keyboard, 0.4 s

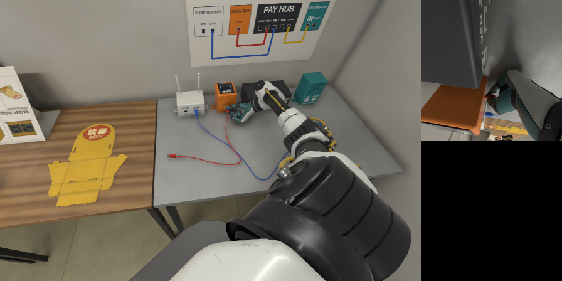R 90 625 672, -90 13 40, 7 98 -16, 0, tips 11 41 122, 16 56 126, 7 45 63, -11 43 56, -22 41 51. Base. Head -43 52. Camera 662, 1 79 61, 100 -1 0

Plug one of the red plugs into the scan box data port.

> a1 w2 k1
